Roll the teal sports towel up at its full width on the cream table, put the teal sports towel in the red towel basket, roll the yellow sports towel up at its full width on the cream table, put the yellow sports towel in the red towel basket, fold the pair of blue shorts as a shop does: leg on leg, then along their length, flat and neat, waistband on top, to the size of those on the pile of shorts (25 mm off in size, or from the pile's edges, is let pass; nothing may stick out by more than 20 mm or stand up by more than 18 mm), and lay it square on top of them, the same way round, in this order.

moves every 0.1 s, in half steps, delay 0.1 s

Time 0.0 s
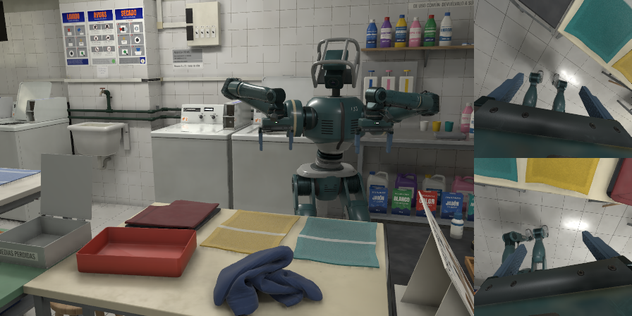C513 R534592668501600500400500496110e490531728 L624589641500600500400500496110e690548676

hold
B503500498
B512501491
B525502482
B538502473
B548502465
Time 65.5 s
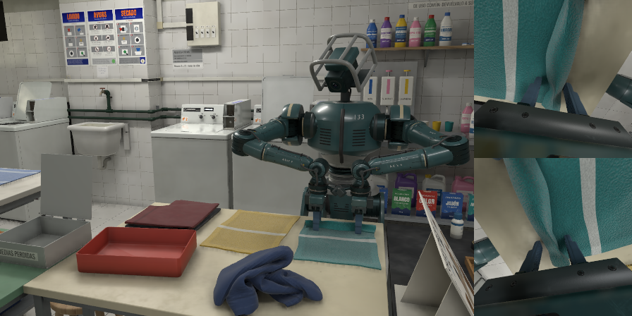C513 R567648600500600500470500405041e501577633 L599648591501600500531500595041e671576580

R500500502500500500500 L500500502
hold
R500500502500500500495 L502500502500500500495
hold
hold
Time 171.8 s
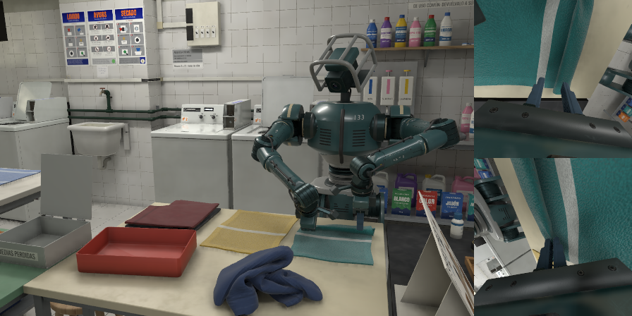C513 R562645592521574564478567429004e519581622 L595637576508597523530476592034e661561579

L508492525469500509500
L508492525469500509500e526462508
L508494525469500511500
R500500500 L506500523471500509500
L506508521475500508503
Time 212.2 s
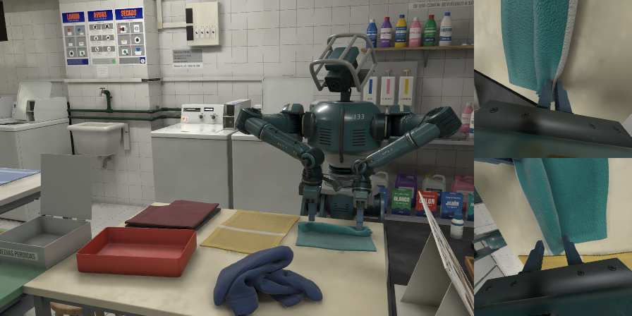C513 R561635590503599512470513405037e505554631 L598646586488591460528541587009e660553581

R510494525469500509500e494466515
R508500521471500509500
R507506517475500508503
R505512515479500508500
R505512515479500508500
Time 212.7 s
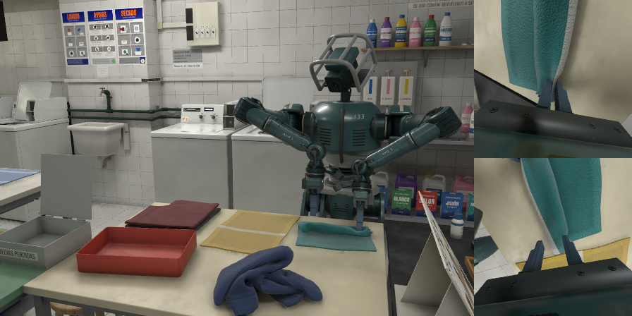C513 R563635596495599485471485406040e504546634 L598646586488591460528541587009e660553581

R505512517477502510500
R505510515479500510500
R504506510487500504500
hold
hold
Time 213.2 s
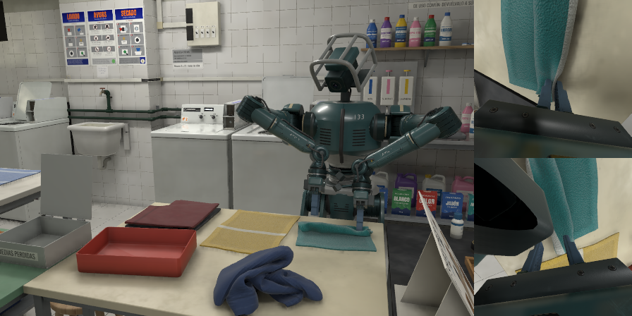C513 R564637600490594468472466410040e507545632 L598646586488591460528541587009e660553581

hold
R497512492494500503504
R494522489489500506508
R494528487487500506500
R496526487488500504500
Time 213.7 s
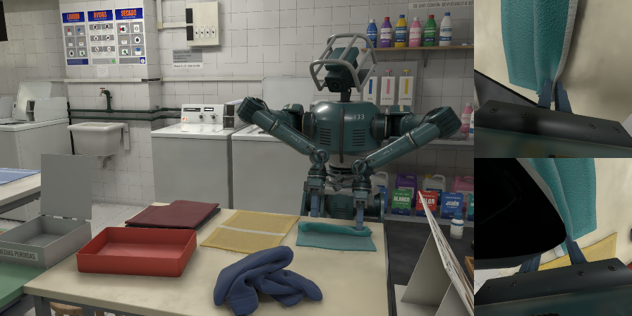C513 R564639599488593464472462412048e508547631 L598646586488591460528541587009e660553581

R496524490
R499518496
R500516498
R500516500502500500484
R499514496506500499500e502502498
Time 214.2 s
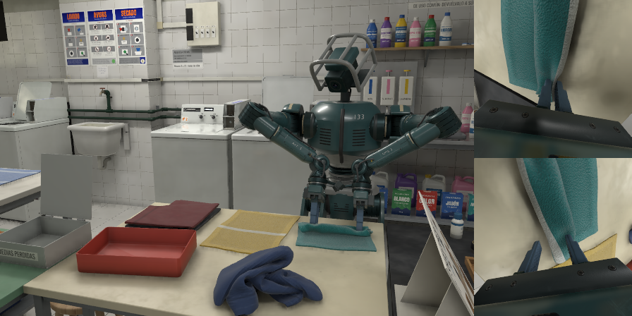C513 R563645597487590459473457414048e509551629 L598646586488591460528541587009e660553581

R499510494508500497474e502498500
R499508494502500498500
R497506496496500501500
R498504500496500503500
hold
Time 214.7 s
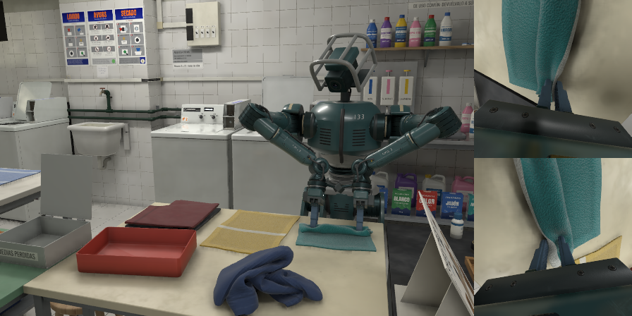C513 R563647596488591461473459413022e509552628 L598646586488591460528541587009e660553581

hold
R500504500500500500490
R500504500500500500490
R500502500500500500490
R500502502
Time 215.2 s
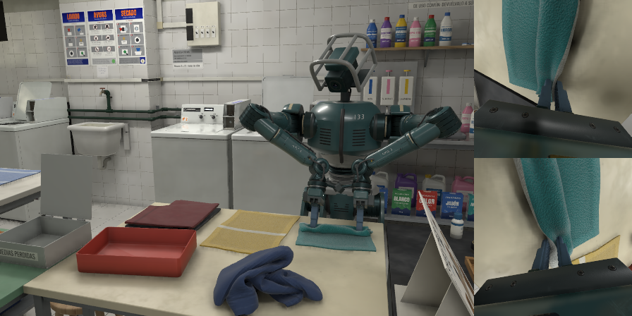C513 R563647596487591460473458414014e510552628 L598646586488591460528541587009e660553581

R500504500502500500495
R500504500502500500495
hold
R500504500500500500494
R500504500500500500494
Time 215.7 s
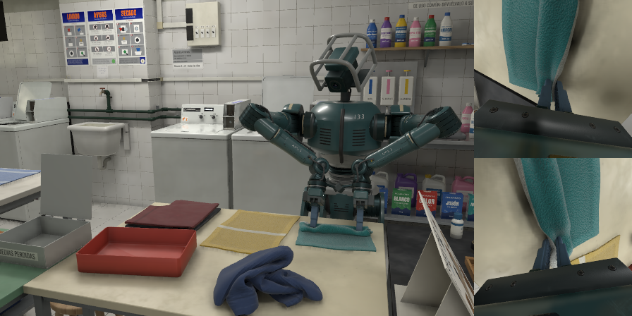C513 R563647596487591460473458414011e510552628 L598646586488591460528541587009e660553581

R500504502502500500495
R500504502502500500495
R502504502502500500495
hold
hold
R501506504508500497500 L504506499506498499500
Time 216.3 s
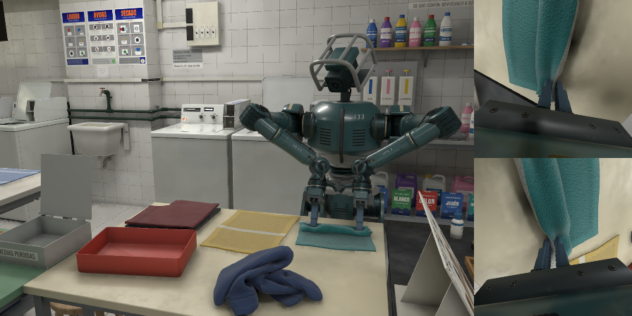C513 R563647596486591460473457414010e510552628 L598646586488591460528541587009e660553581

R504504510513500494500 L504504501512498498500
R507502517513500494500 L506502511514500498500
R509502527511500494500 L510502523512500496500
R511502531512500496500 L511502531512500496500
R509500529513500496500 L511500529512500496500
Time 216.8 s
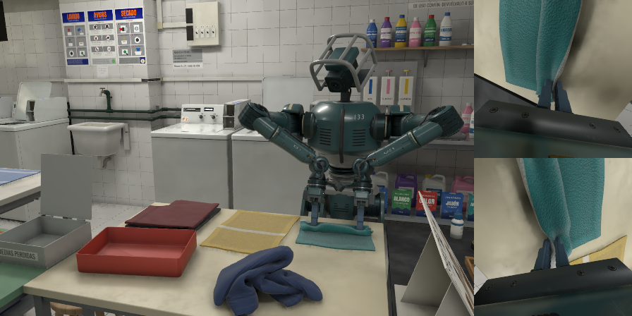C513 R564646600490594467471465411010e508551629 L600646589490594467528534590008e662552581

R507496517519500493500 L507496517519500495500
R503492506527500489500 L503492504525500492500
R500490498529500489500e491490510 L499490496529498491500
R499488496529500489500 L497488494529498491500
R499486494529500491500 L499486494529500491500e504498501
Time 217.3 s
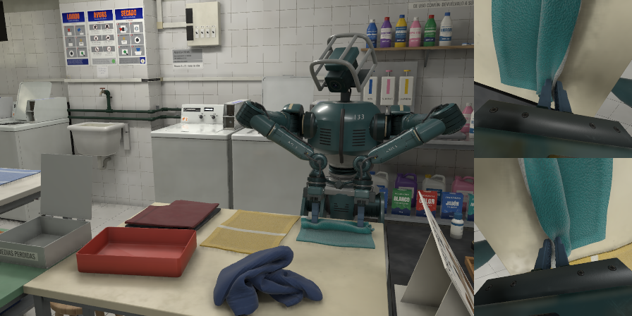C513 R565645602495598483470482406009e506550631 L601644591495598483529518594008e665550581

R499486494529500491500 L499486494529500491500e502502500
R497488492527500489500 L497490492527500491500e500508498
R496492488527500489500 L496494488527500491500
R496494487527500489500 L496494487527500491500
R496494487527500491500 L496494487527500491500
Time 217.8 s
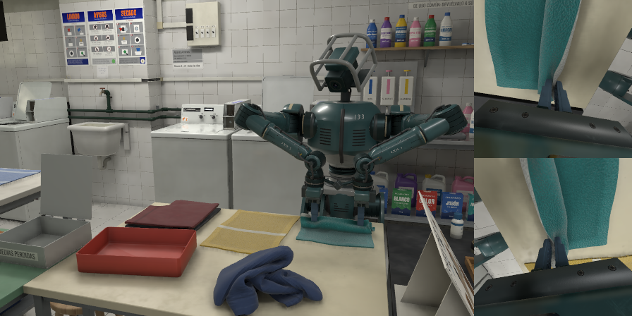C513 R564642600503600508470508405009e505552632 L600641589502600507530492595008e665552581

R496492487525500492500 L496494487527500491500
R496494487525500492500 L496494487527500491500
R495498485525500492500 L495498485525500492500
R495502483523500492500 L495504485523500492500
R493504483523500492500e523524482 L495504483523500494500
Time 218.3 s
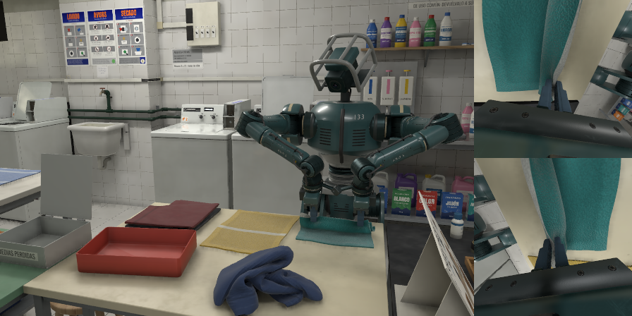C513 R563640596510595531471532410009e507559629 L599640585510595531528468590008e662558580

R493506483523500492500 L495504483523500492500
R493504483523500492500 L495506483523500492500
R493506483523500492500 L495506483523500492500
R493510483523500492500 L497510482523500492500
R495514485523500492500 L497514484523500492500e452536504
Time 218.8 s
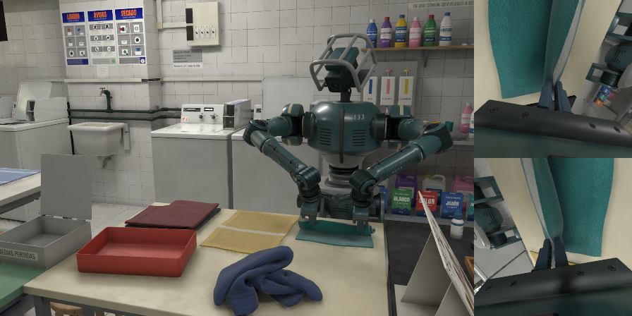C513 R561641592516585550474552419008e513567624 L597641581516585550525448581008e654567579

R495516485525500492500 L496518487525500492500e447540509
R494516487523500492500 L496516487523500492500
R497510492515500495500 L499510492515500495500
L500504498
hold
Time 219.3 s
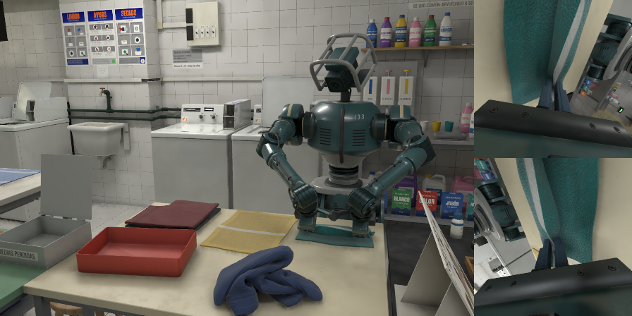C513 R561644588522572565478569431008e525578619 L596644577520573566522431569008e642576581

R498502500
L500502498500500498510
L499498496
L497494492498502500500
L496492488494502503500
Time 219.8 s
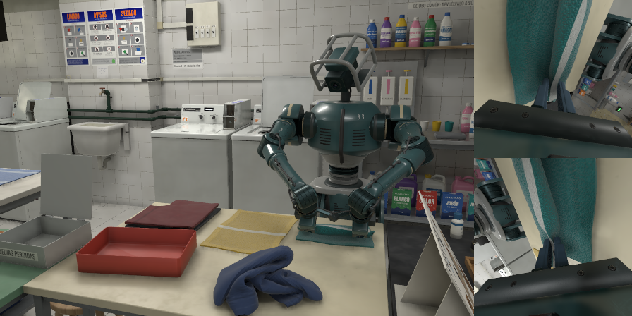C513 R561644588521572566478569431008e525578619 L596644577521573566521431569018e641577581

L495494485490502504504
L495494483486500502500
L495490483485500505500
L495488485483500507500
L495488485481500507506
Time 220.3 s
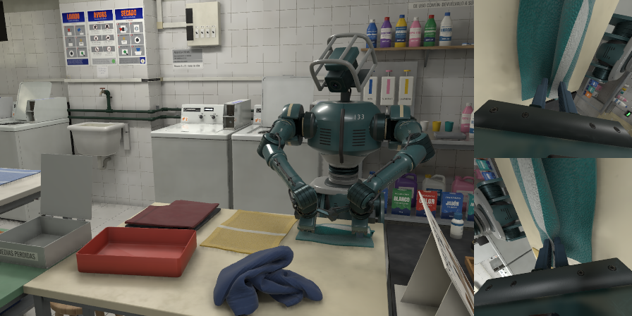C513 R560644588521572566478569431008e525578619 L595642573520579558524438575022e643573581

L496488490479500506500
L497486496475500506503e534456496
L498484502475500508500e538452498
L500484502475500508503e538456500
L500484502475500508500e537458502
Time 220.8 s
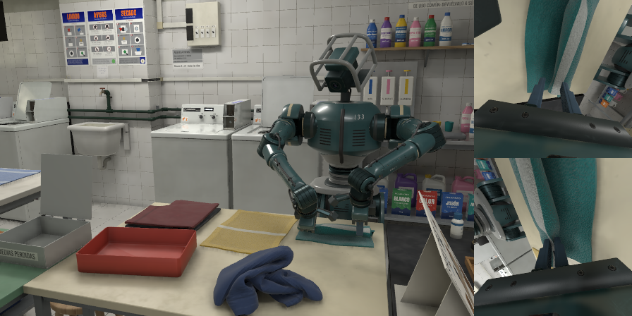C513 R560644588521572566478569431008e525578619 L594638571514590541527457586031e650564580

L500484502473500509500
L504488510471500509500
L505492519469500509503
L508494523469500509500
L508492523469500511500
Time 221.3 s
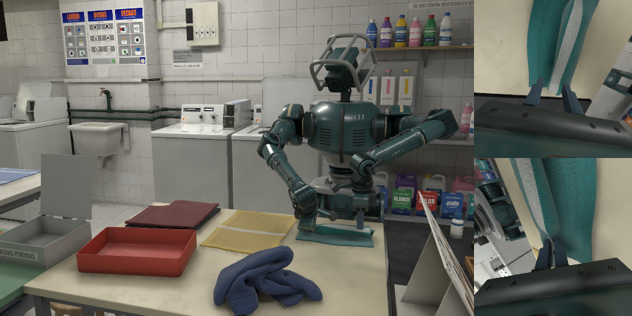C513 R560644588521572566478569431008e525578619 L595635574506598517530482594037e659553580

L506492525469500511500e522458513
L506494525469500509500
L506500525473500509500
L508508523475500508503
L508512523477500508500
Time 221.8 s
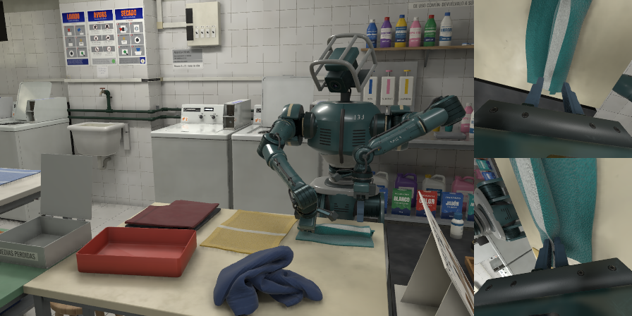C513 R560644588521572566478569431008e525578619 L597634581496599487530513594037e665543584

L506510523477500506500
L506510523479500506500
L506510521479500508500
L504506513e488494502
Le492494501
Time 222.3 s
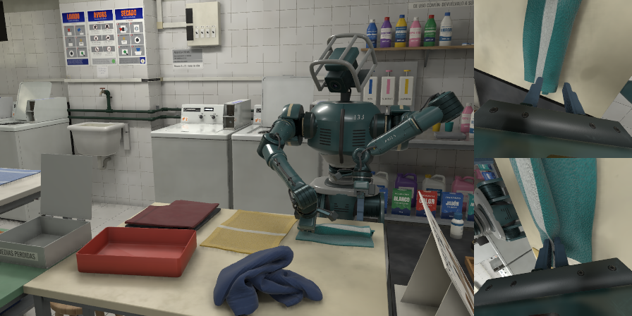C513 R560644588521572566478569431008e525578619 L599637586491595469529532590040e663541584

L500500500
hold
L500502498498500500504
L499510496490500502500
L499520492483500505506e488528492
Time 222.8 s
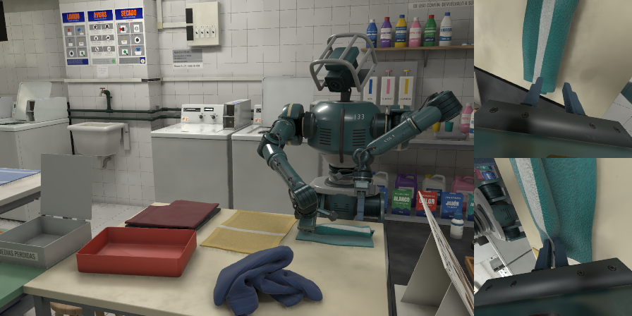C513 R560644588521572566478569431008e525578619 L599637586490594466528535589044e661541584

L498526490481500505500e492540487
L496524490481500507500e494546487
L497520494e494536491
L500518498e499524494
L500516498e501520496
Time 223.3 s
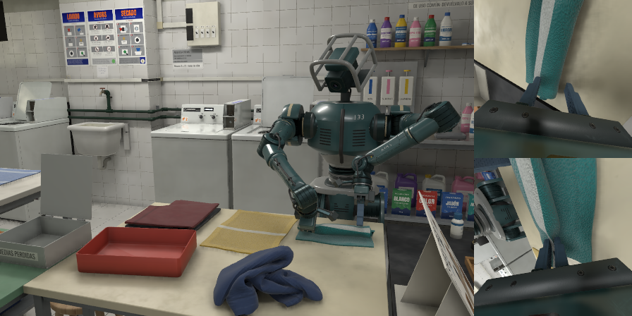C513 R560644588521572566478569431008e525578619 L598642585486588454526548584048e659549581

L500518500504500497485e503522495
L499514496506500497500e506516497
L499510494506500499477
L499508496502500500500
L499508496496500501490
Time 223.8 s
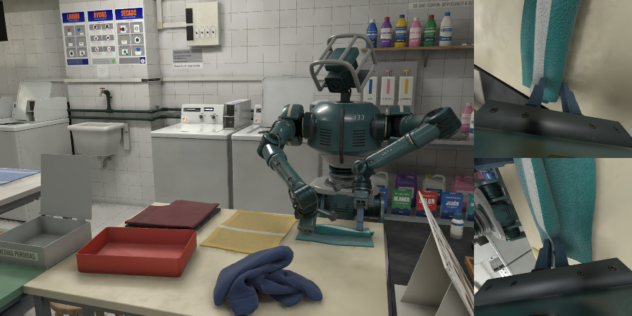C513 R561644588521572566478569431008e525578619 L598646584486589457527545585023e660554581

L500504498496500501490
L500502500498500500490
hold
hold
L502504500
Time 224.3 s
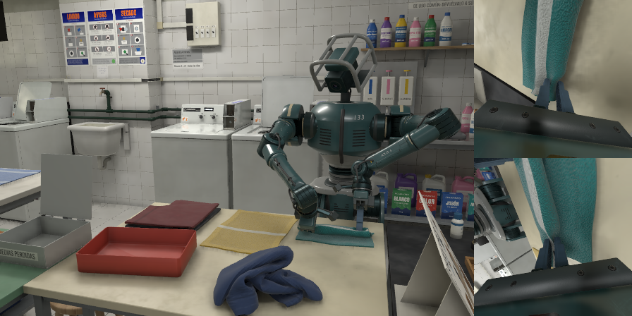C513 R560644588521573565478569431008e525578619 L598646583486588454527548584014e660554580

L502504500502500500493
hold
L502506500502500498494
L502506500502500498494
L502506500502500500494
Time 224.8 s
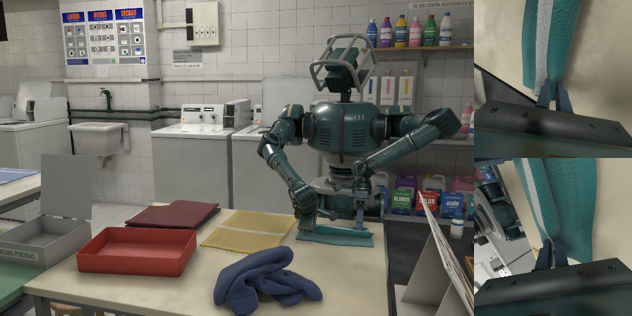C513 R560644588521573566478569431008e525578619 L598646583486588455527548584011e660554580

hold
hold
hold
R499498496498498500504
R499494492498498500510
R498492488494498501500
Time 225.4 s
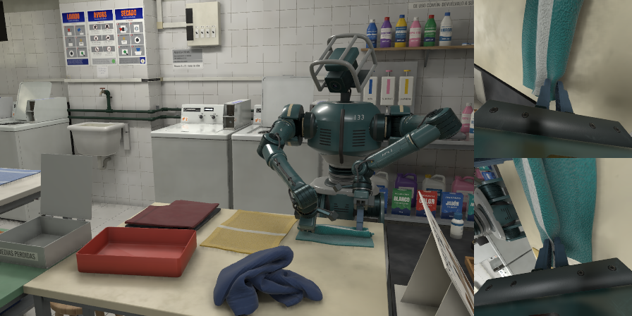C513 R560644588521573565478569431013e525578619 L598646583485588455527548584011e661554580

R495492485492500503503
R493492483488500504500
R495492483485500505503
R495490483481500507500e481468505
R495488485481500507503e481466505
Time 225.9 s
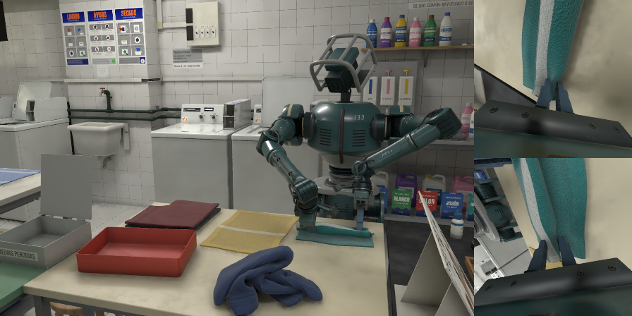C513 R559642584519579559477562425024e524575619 L598646583485588455527548584011e661554580

R496486490479500508500e469460511
R500486498477500508504e464458516
R500484502475500508500e463456518
R502484502475500508503e465456522
R500484500475500508500
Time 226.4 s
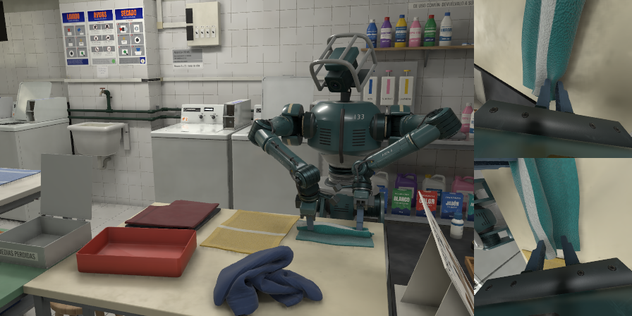C513 R559639583513590542473543414031e516565623 L598646583485588455527548584011e660554580

R500486502475500508500
R504488510471502509500
R507492517469502511500
R508494523469500511500
R508494523469500511504
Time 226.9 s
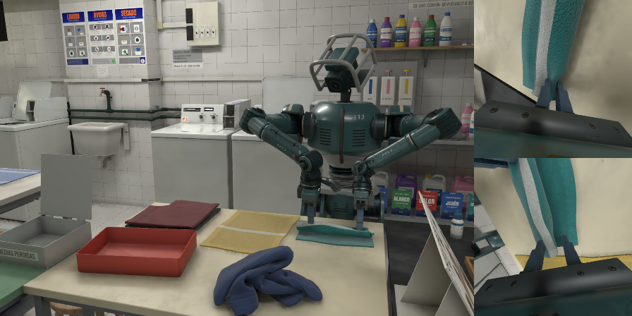C513 R559635585505598517470518406034e509554628 L598646583485588455527548584011e661554580

R508494523469500511500e493452519
R510494523469500511500
R510500523471500509500
R508508523475500508500
R506512523479500508500
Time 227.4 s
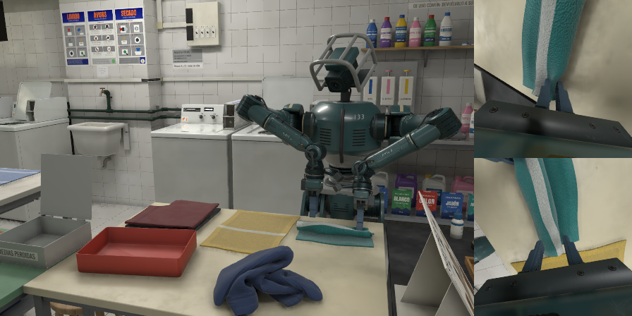C513 R562634591496599489470488405038e507543633 L598646583485588455527548584011e660554580

R508512523479500508500
R508510523477500508503
R508510521479500508500
R504506512487500506500
hold
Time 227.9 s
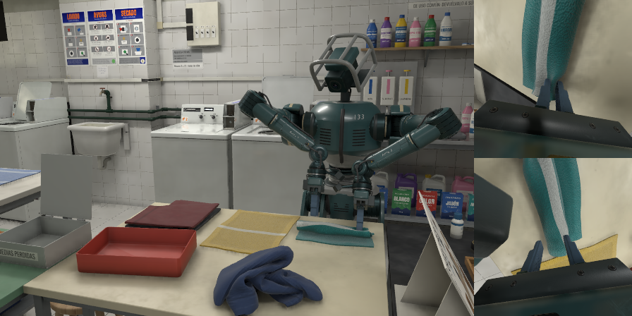C513 R563637597490595469472468410041e510540632 L598646583485588455527548584011e660554580

hold
hold
hold
hold
R498512498492502501503
R497522494485502505507
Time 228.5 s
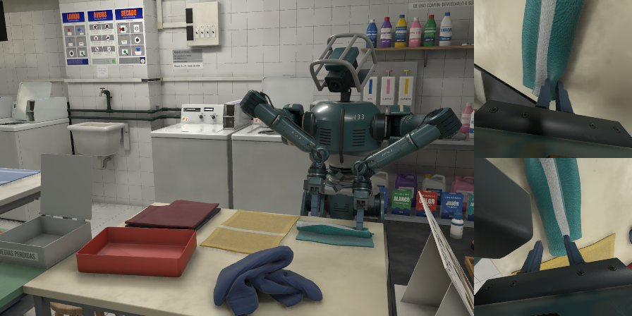C513 R564637598489594467472465411041e510540632 L598646583485588455527548584011e660554580

R497528494481500507500
R497526492481500507500
R497522496
R500520498e497524492
R500518498e495522495
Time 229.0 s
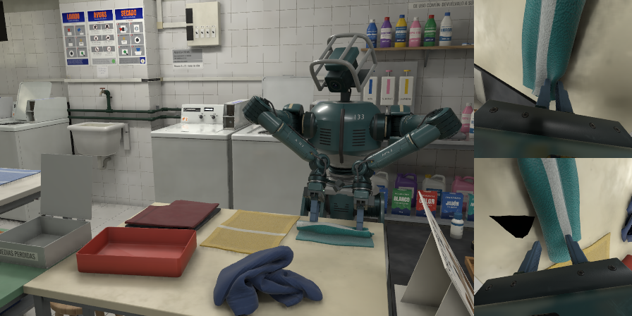C513 R563643597486588455473452416048e513546628 L598646583485588455527548584011e660554580

R500516498502500500484e495518497
R499514496506500497500e492514501
R499512494508500497473e487516504
R497508494502500500500
R497506496496500503490
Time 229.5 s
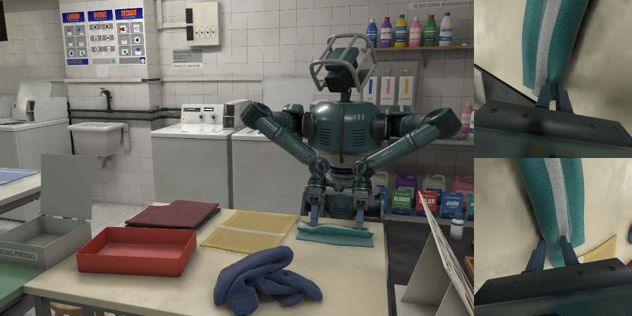C513 R563647595487589457472455415026e511550628 L598646583485588455527548584011e660554580

R498504500496500503490
R498504500498500500490
R498502500500500500491
R498504500
hold
